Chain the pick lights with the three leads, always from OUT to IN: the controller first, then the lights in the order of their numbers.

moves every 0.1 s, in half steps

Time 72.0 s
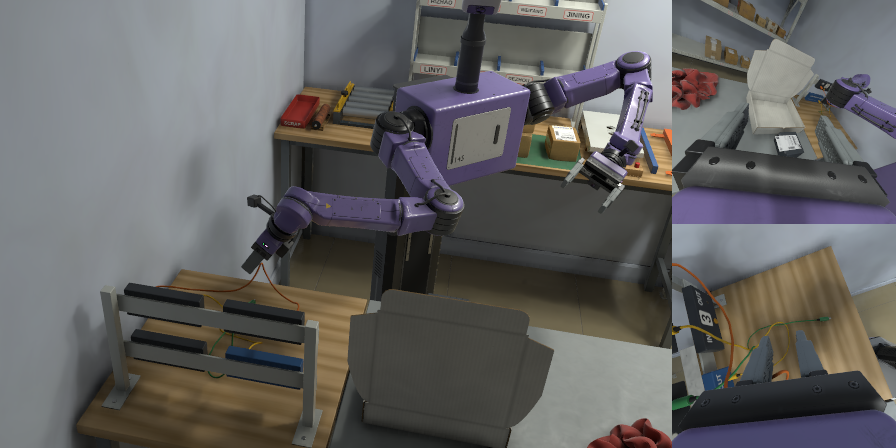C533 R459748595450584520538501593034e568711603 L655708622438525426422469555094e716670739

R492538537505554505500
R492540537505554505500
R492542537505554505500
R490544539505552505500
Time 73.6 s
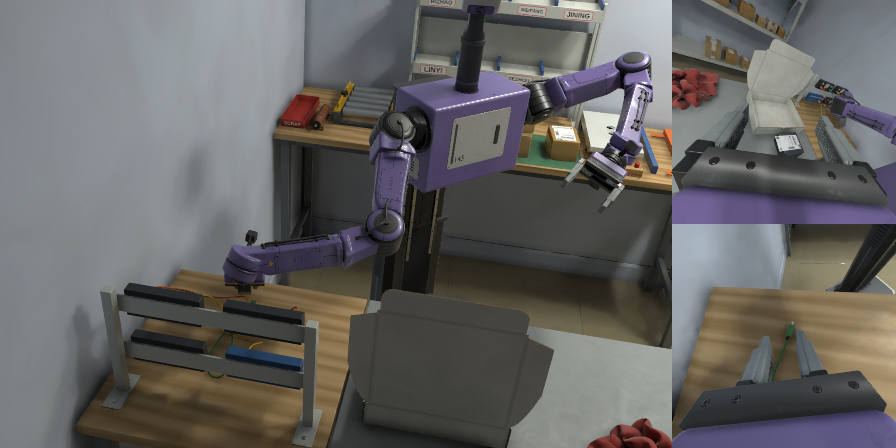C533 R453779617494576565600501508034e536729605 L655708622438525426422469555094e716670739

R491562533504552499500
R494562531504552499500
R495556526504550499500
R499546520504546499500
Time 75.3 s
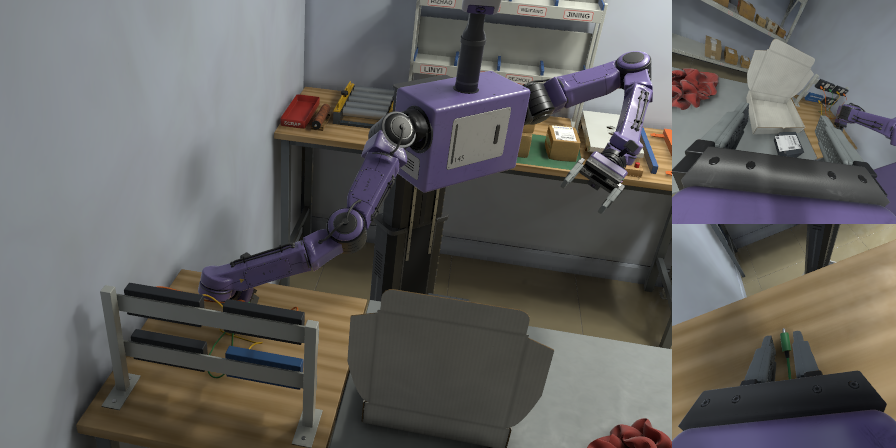C533 R454801628528572564592500460027e515735615 L655708622438525426422469555094e716670739

R502532509
hold
hold
hold
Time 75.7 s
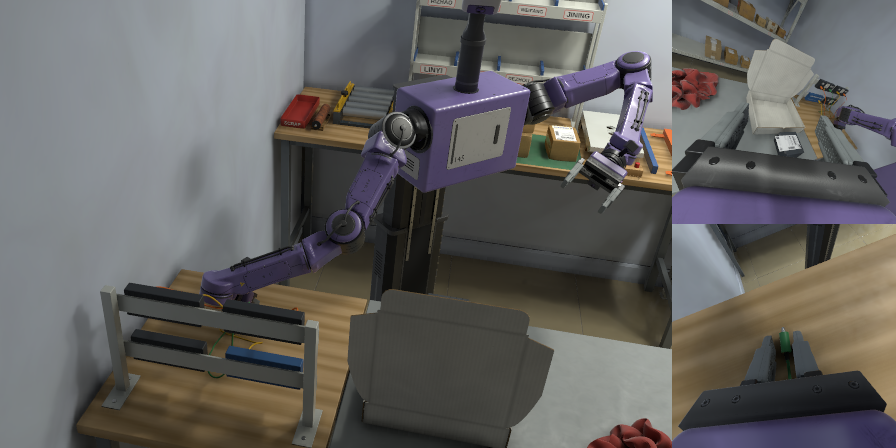C533 R454804628528572564592500460027e514736616 L655708622438525426422469555094e716670739

R500500500
hold
hold
hold
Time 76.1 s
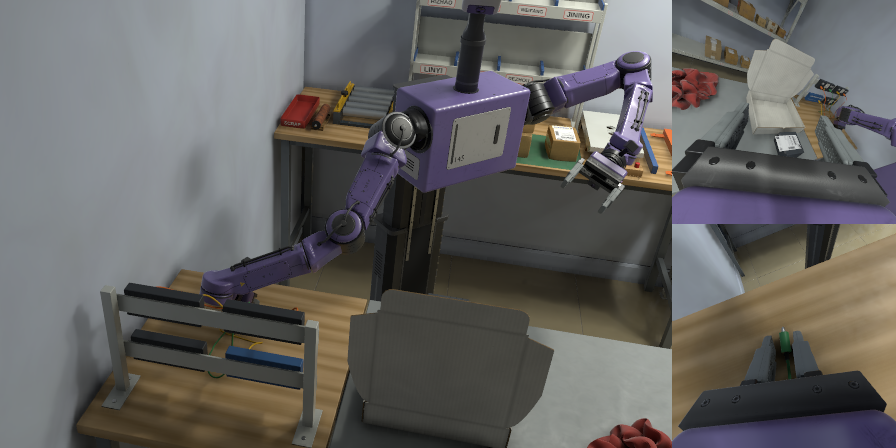C533 R454804628528572564592500460027e514736616 L655709622438525426422469555094e716670739

hold
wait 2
R500500500500500500473
hold
hold
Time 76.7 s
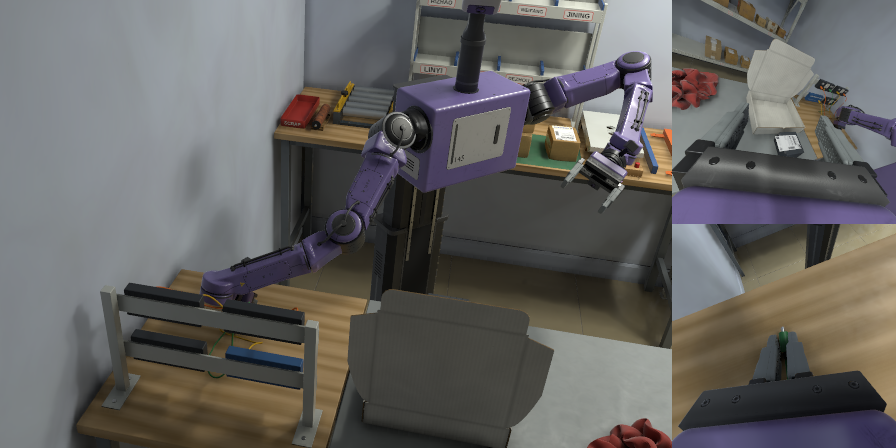C533 R454804628528572564592500460013e514736616 L655708622438525426422469555094e716670739

hold
R499490502500498500500
R499474502500494500500
R498458501500482500500
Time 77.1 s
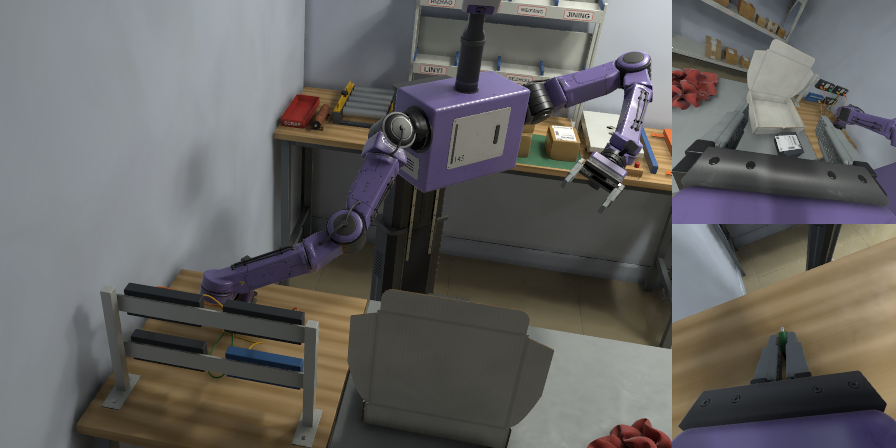C533 R454802628527572564592500462012e515736616 L655708622438525426422469555094e716670739

R494450498500468500500
R491448496500456500500
R489450495500450500500
R487452493500448500500
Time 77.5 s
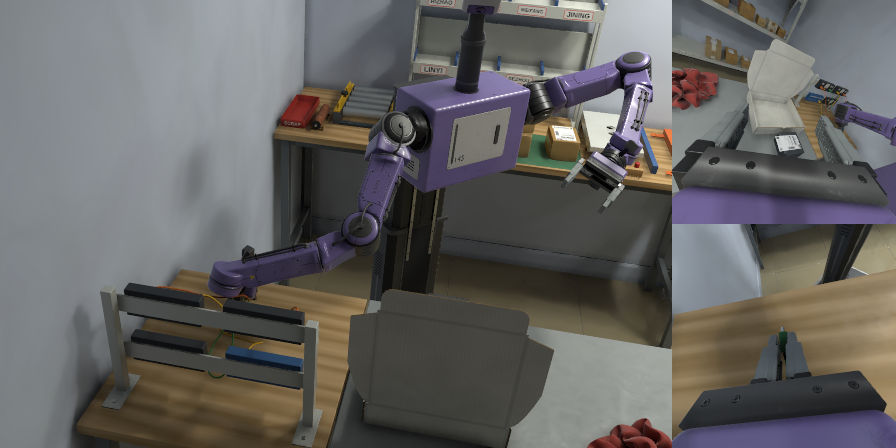C533 R453795628512572568599500483012e524735611 L655709622438525426422469555094e716670739

R486456490500448500500
R487458488500448500500e565506490
R487460488502446501500
R487460486502446501500
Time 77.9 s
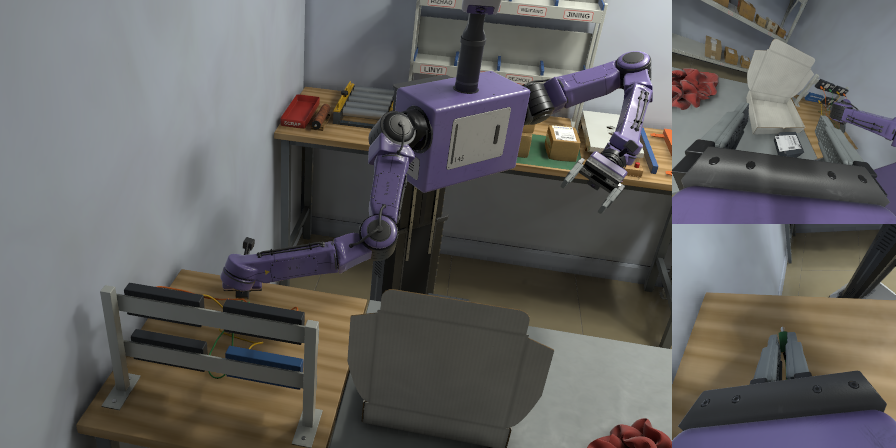C533 R450788626492572569599500511012e534735609 L655708622438525426422469555094e716670739

R487462486502446501500
R487462486500448500500
R487464486500448500500
R486464484500448500500
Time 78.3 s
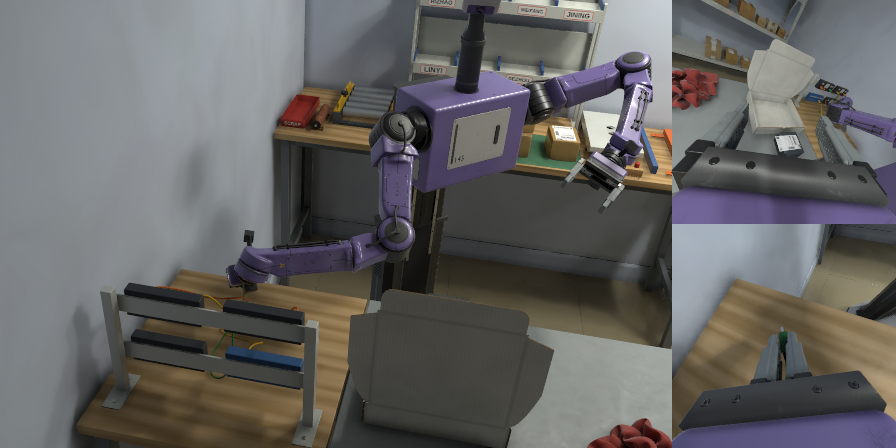C533 R448783624473572564592500539012e543736609 L655708622438525426422469555094e716670739

R486466484499446502500
R486466484499446502500
R488468482499446502500
R488468482500446500500
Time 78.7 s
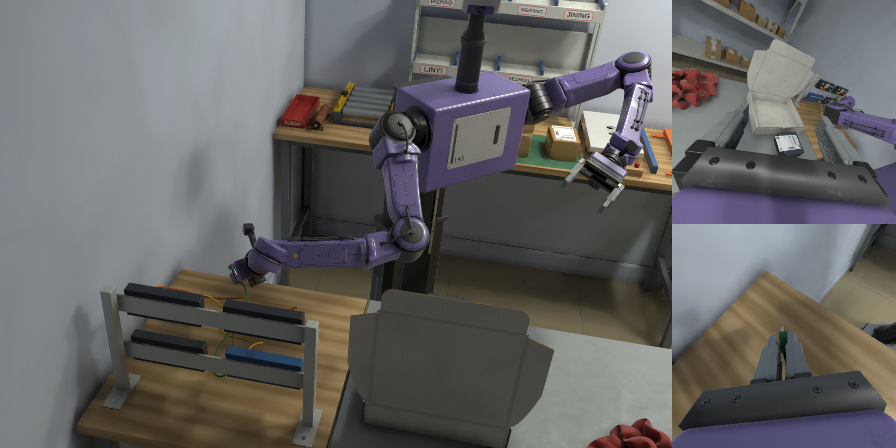C533 R446777621456572553577500564012e552736610 L655709622438525426422469555094e716670739

R488468482500448500500
R486468482500448500500
R487468480499448502500e537502510
R487470480499446502500
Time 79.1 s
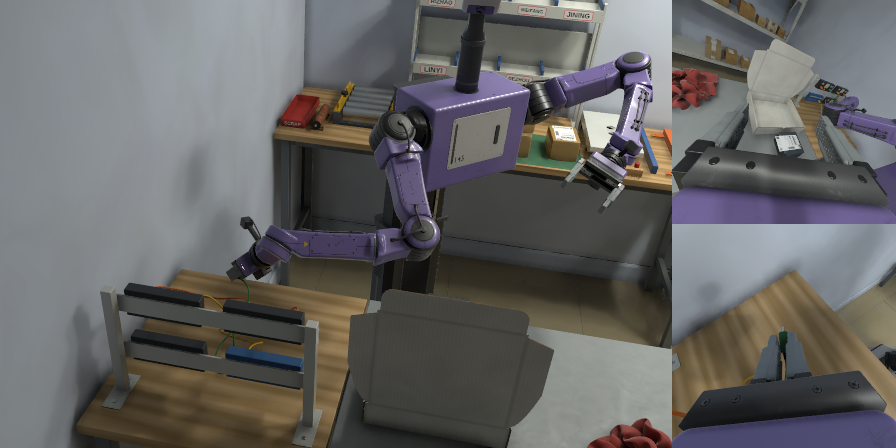C533 R444773618443572539556500583012e558735611 L655709622438525426422469555094e716670739

R489470480499446502500
R489470479500446500500
R489470479500448500500
R488472476500448500500
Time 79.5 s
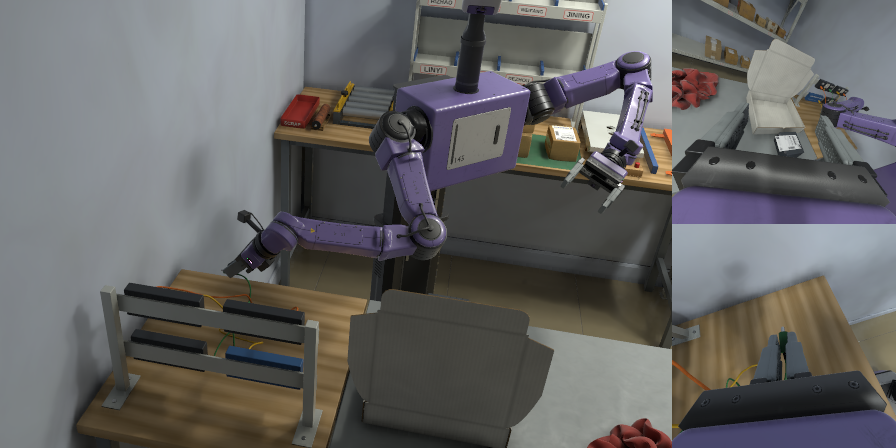C533 R443768615434572521531500595012e562734611 L655708622438525426422469555094e716670739

R488472476499448502500e507504506
R488472476499446502500
R490472477499446502500
R490474475499446502500
